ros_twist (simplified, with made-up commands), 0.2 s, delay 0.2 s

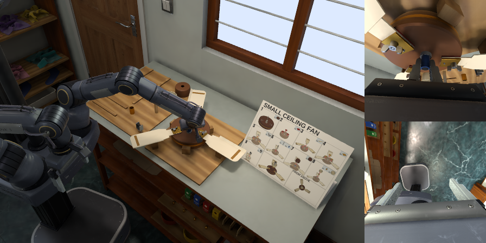R 395 -207 400, 0 0 -100, 0 -100 0, 110. L 545 391 104, -31 45 -84, -82 -58 0, 18. Base. Camera 948 -627 1201, -29 66 -69, 92 39 -1

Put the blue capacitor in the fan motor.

right_twist: {linear: {x: 0.000, y: 0.000, z: 0.000}, angular: {x: 0.00, y: 0.00, z: 0.00}}
right_gripper: {position: 0.110}
left_twist: {linear: {x: 0.000, y: -0.003, z: 0.001}, angular: {x: 0.00, y: 0.00, z: 0.00}}
left_gripper: {position: 0.030}
cmd_vel: {linear: {x: 0.000, y: 0.000}, angular: {z: 0.00}}
